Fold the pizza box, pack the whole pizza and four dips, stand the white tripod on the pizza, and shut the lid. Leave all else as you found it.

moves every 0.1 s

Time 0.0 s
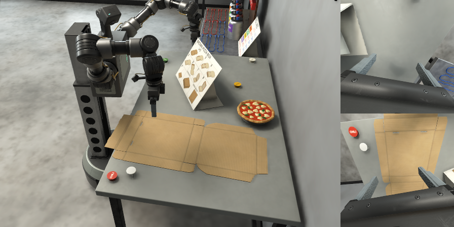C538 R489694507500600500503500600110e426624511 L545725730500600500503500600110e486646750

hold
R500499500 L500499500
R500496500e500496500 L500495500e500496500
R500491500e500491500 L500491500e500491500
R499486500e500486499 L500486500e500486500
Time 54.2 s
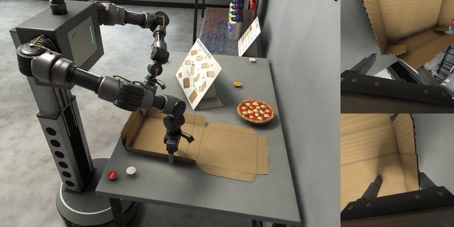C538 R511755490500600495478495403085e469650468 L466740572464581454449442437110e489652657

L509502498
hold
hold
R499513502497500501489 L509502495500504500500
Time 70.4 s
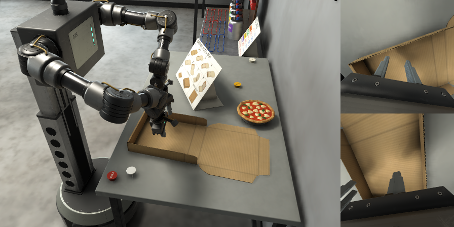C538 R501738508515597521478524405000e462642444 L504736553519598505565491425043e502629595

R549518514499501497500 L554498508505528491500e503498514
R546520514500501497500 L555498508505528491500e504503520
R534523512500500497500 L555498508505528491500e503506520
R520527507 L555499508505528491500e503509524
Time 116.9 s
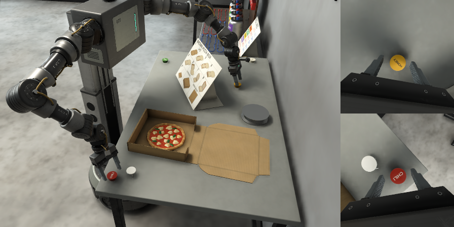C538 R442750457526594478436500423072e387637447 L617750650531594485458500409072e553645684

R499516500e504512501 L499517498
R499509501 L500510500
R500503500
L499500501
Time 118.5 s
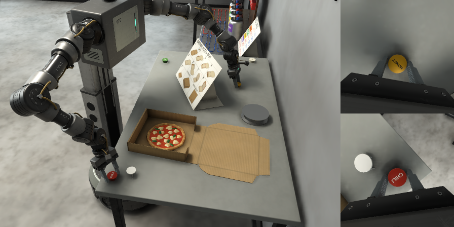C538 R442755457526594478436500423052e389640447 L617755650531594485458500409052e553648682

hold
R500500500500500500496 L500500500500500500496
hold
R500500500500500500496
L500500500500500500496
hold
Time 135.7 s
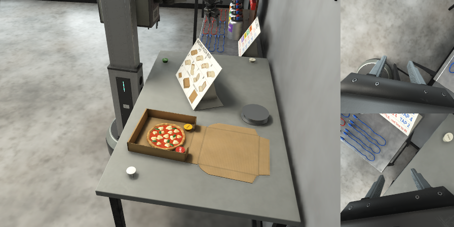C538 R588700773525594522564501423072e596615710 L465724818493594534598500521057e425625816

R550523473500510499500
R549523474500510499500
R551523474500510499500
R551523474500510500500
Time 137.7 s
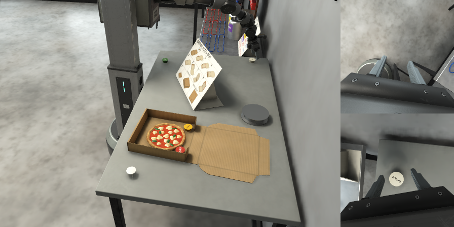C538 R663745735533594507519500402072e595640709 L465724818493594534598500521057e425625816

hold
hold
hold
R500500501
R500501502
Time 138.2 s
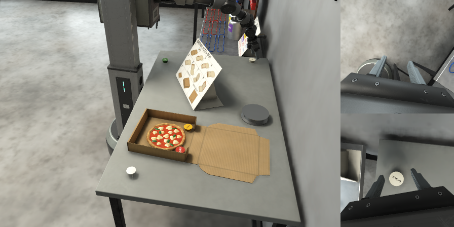C538 R663745735533594507519500402072e595640709 L465724818493594534598500521057e425625816

hold
hold
hold
R493509501
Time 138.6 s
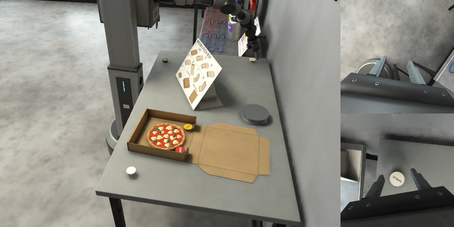C538 R663746736533594507519500402072e595641710 L465724818493594534598500521057e425625816

R488519503
R490523503
R497520501499500499500
R499513500
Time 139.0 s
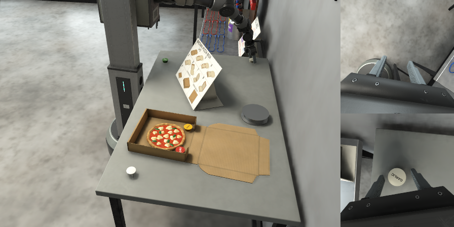C538 R660755737534594506519500402072e594646713 L465724818493594534598500521057e425625816

R499505501500500500500
hold
R500499499500500500496
R500499499
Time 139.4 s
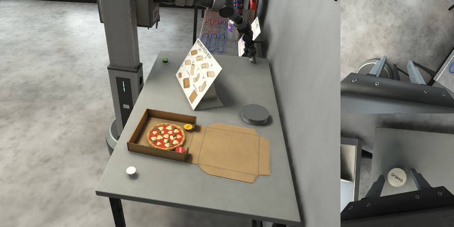C538 R660755737534594506519500402068e593647713 L465724818493594534598500521057e425625816

hold
R500500500500500500496
hold
R499499500500500500496
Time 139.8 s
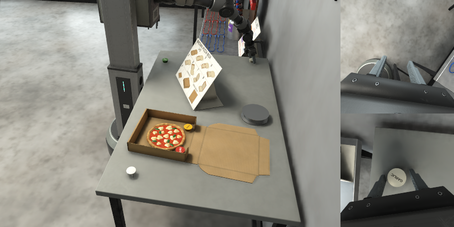C538 R660755737534594506519500402060e593647713 L465724818493594534598500521057e425625816

hold
R500499500500500500496
R500500500
R500500500500500500496
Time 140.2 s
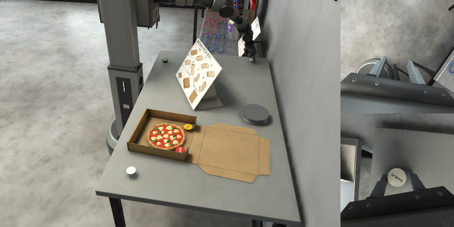C538 R660755737534594506519500402052e593647713 L465724818493594534598500521057e425625816

hold
R499500500500500500496
hold
R500500500500500500496
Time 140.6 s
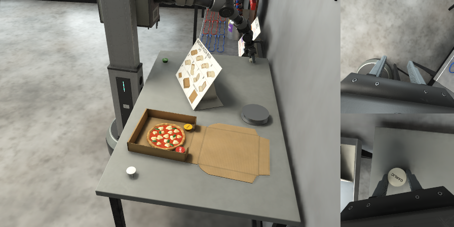C538 R660755737534594506519500402046e593647713 L465724818493594534598500521057e425625816

R500499500
R500499500500500500496
hold
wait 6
R500474500 L474501503500498500515
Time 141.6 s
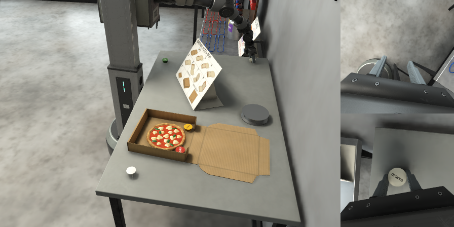C538 R660754737533594506519499402046e593647713 L464724818493594534598500521057e425625816

R499450501 L447501506500495500500
R491442503500501500500 L432501508500494500500
R479452509500501500500 L431502507500494500500
R467469516500502500500 L433502507500494500500
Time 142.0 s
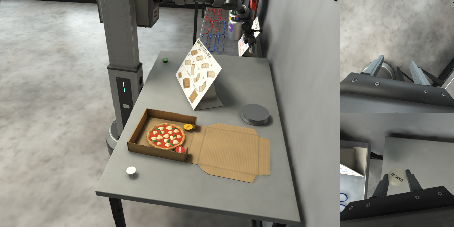C538 R655733739534594506517500402046e596632701 L437724821490594533596499530072e407625825

R458485522500503500500 L437502507500494500500e460483512
R450495526500504501500 L438502508500494501500e458481510
R446497528500504501500e501496505 L437501508499494501500e449490509
R443497529500504500500 L435502507499494500500e437503508
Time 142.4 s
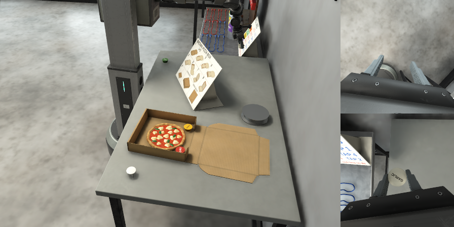C538 R634731749534594504512500401046e596628698 L411725824487594532593500538072e387620830

R441497528500504500500 L433503507500494500500e432505503
R441495525500504500500 L434501508500495500500
R441498520500504501500 L436503505500494500500
R441500515500503501500 L438503500500494500500
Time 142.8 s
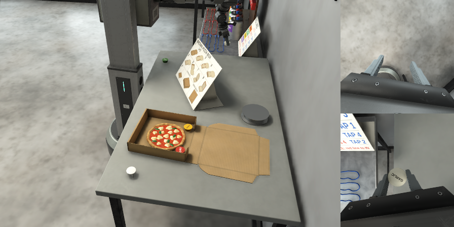C538 R610730758535594502506500400046e596629706 L384726826485594531589499545072e357622829

R441499512500503500500 L439501495500494501500
R439498508 L440501489500494501500e429512474
R438498506499502500500e495504544 L441502483500493500500e426516466
R437498505499502501500e491501554 L442503475500493500500e432512461
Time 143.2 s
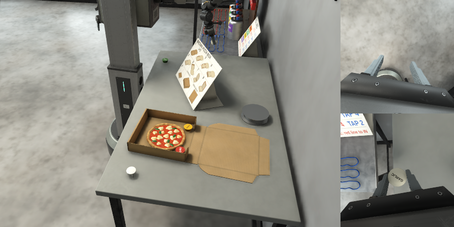C538 R584729762535594502503501400046e595632720 L359727820482594529585500553072e327626818

R437497505499503501500e484496564 L444502471500493500500e437510455
R438499503e475494575 L445503467500493500500e436511443
R439498503499502500500e464490583 L447503466500493500500e437511434
R437498503500502500500e450489589 L446503465500493500500e439509421
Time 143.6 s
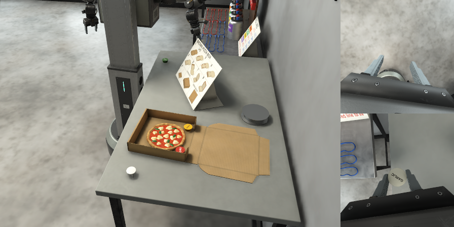C538 R558729763534594501500501400046e585629750 L337728806479594527579500562072e301630794

R437498503499503500500e439492586 L444502465500493500500e446503410
R437498503499503500500e429495579 L443502465501493500500
R438498503e423500566 L444502466501494501500
R439498503500502500500e417496558 L446501465500494500500
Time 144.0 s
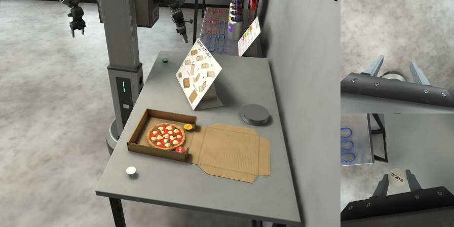C538 R532728764535594499497500400046e556627783 L313729791476594525573500569072e283629756

R439499503499503500500e416496545 L451501467500494500500
R439499503499503500500e422498533 L469501479501496500500
R442498503e433500522
R464499503500501501500
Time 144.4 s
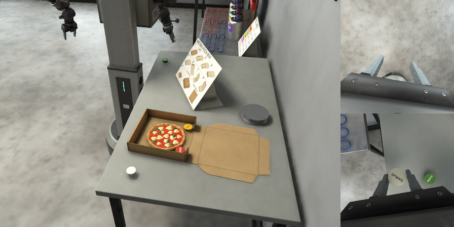C538 R507727765535594498494500400046e523627797 L302730784475594524569499572072e280626733

R486500502 L502499502
hold
hold
hold
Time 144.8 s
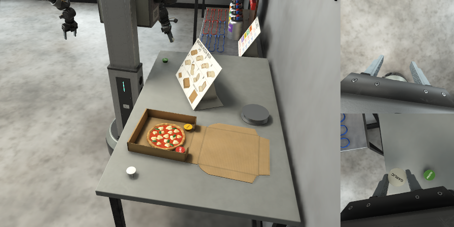C538 R506727765534594498494500400046e519627798 L303729784475594524569500572072e280626733

hold
hold
R500501502 L499501500
L499500500
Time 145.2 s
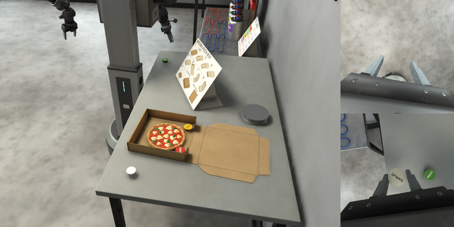C538 R506727766534594498494500400046e519627798 L302730784475594524569500572072e280626733

hold
L500500500
hold
hold
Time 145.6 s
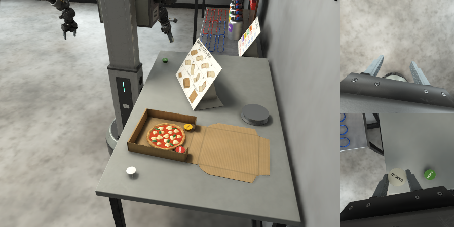C538 R506727766534594498494500400046e519627798 L302730784475594524569500572072e280626733

B498500500
B494500500
B487500499
B479500499
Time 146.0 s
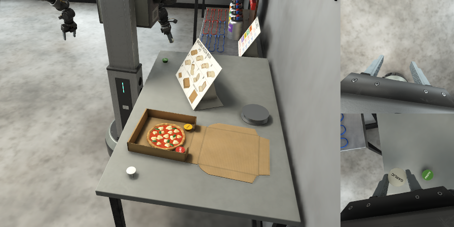C538 R505728762534594497493500400046e519627795 L301730781475594524569500572072e280626731

B472500500
B467500500
B460500499
B454500499
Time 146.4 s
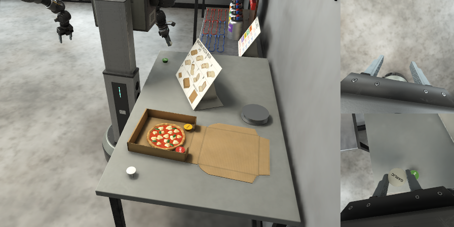C538 R502727747534594497493500400046e516627781 L298730766475594524569500572072e276626718

B449500498
B444500498
B439500498
B437500498
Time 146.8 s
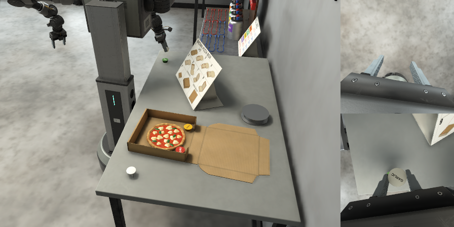C538 R496727722534594497493500400046e510627757 L292730742475594524570500572072e271626695

B434500497
B430500497
B429500497
B428500497
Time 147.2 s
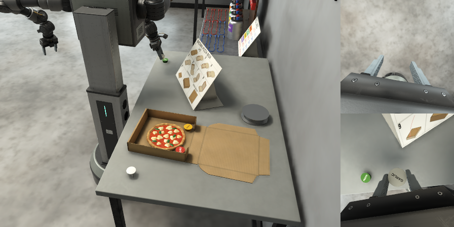C538 R489727692534594497492500400046e504627728 L285730714476594524570500571072e263626667

B428500497
B429500497
B429500497
B432500497
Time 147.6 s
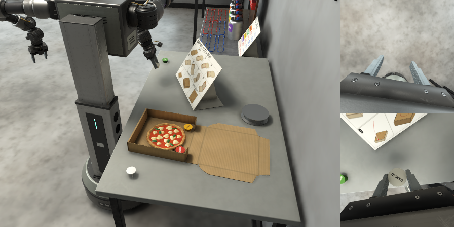C538 R481727661534594497491500400046e496627697 L278730685476594525571500570072e256626638

B434500497
B438500497
B442500497
B445500498
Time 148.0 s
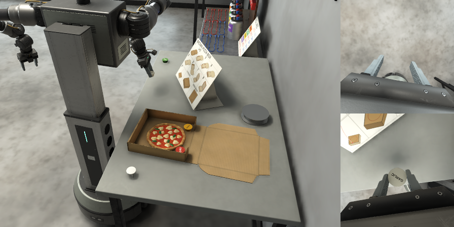C538 R474727634534594497490500400046e490627669 L271730660476594525572500570072e249626612

B451500498
B456500498
B463500499
B468500499
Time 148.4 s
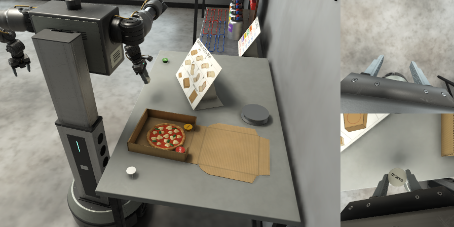C538 R470727616534594497490500401046e485627650 L266730642476594525572499570072e243626594

B475500499
B482500499
B489500500
B496500499
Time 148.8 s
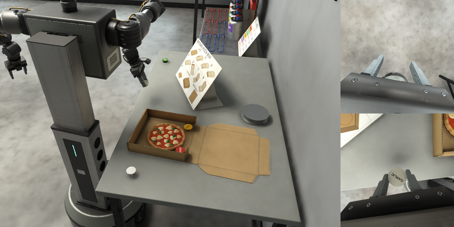C538 R468727609534594497490500401046e483627642 L265730636476594525572499569072e241626587

B500500496
B501500490
B501500483
B501500476
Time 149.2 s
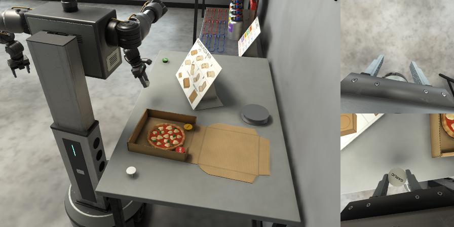C538 R470727607534594495486500401046e486627639 L268730642477594526575500567072e242626591

B501500469
R501500499 L501499501 B501500462
B502500456
L501500501 B502500450
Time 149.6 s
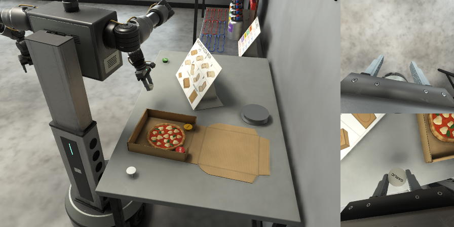C538 R477727598533594491474500403046e495627629 L281730657481594529582499557072e248626609

B502500446
B502500440
B502500434
L501500500 B502500431
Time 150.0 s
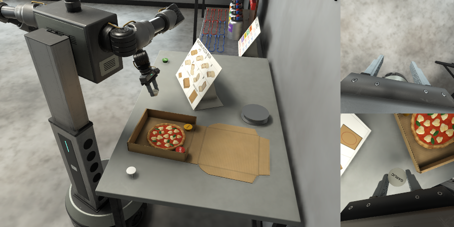C538 R485727582531594485456500410046e508627610 L303730677486594532591500541072e261626635

B502500427
B503500424
R500500499 B503500420
L501499500 B503500418
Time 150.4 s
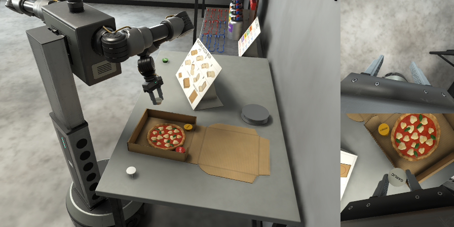C538 R490727561526594478437500423046e519627583 L336730696494594534598500518072e285626664

B502500418
B503500416
B503500416
B503500416
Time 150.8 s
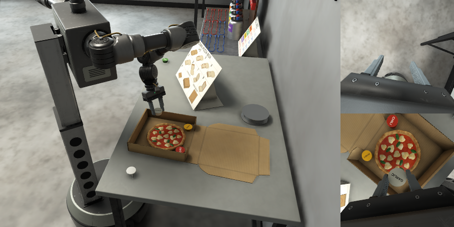C538 R490727538520594472419500441046e524627552 L375730707503594534600500493072e317626689

B503500416
B503500418
B502500420
B502500422
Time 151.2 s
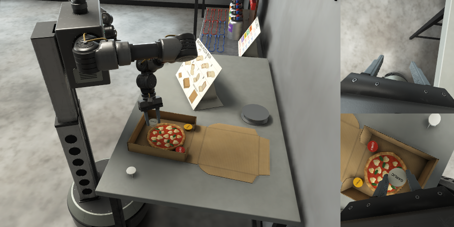C538 R485727516513594468407500463046e521627521 L414730708511594533595500469072e355626705

B503500425
B503500429
B502500434
B502500439
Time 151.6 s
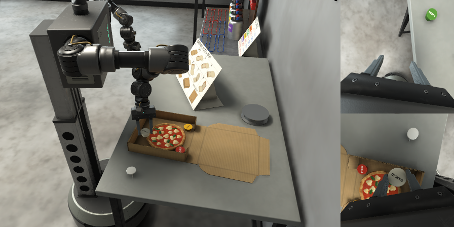C538 R476727498506594466401500483046e512627495 L447730701518594530586500450072e389626711

R499499500 L498500500 B502500442
B502500448
B502500454
B502500460
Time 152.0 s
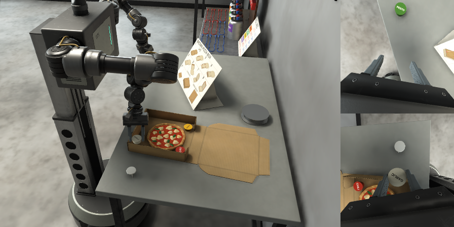C538 R467727487501594466400500498046e502627478 L470730692522594527578500437072e415626710

B501500466
L499499500 B501500473
R500500501 B501500480
B500500487
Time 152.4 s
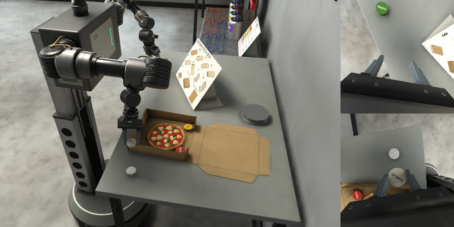C538 R462727482498594466400500506046e495627469 L480729686524594525572500431072e429626708

L499500501 B500500494
hold
hold
hold
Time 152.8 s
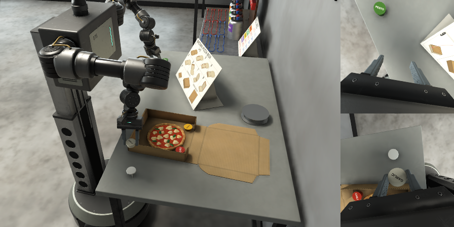C538 R462727482498594466400500507046e494627468 L481730686524594525572500431072e430625708

R508506523500512500500 L507502524500498500500
R517511547500525500500 L513504548500497500500
R522513561500530500500 L516506561500496500500e486501499
R520512558500528500500 L517507561500497500500e494503501
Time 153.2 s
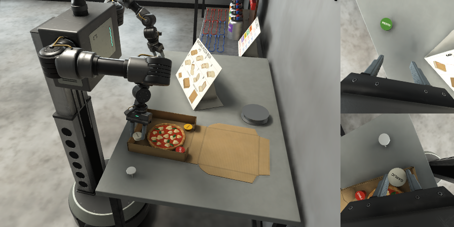C538 R468732501487594468408500539046e495629477 L486732705523594526575500434072e426625707

R512508536500518500500 L516506560500497500500e503502500
R505503513 L516504558501496500500e511502501
L515503557501496500500e516504500
L515505554501496500500e522504500
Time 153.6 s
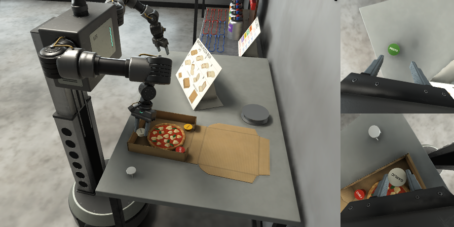C538 R470733507483594470413500549046e496631482 L492734729521594527578500438072e430627708

L510514536
L505523515
L502526503e527502498
L500523500e530500497
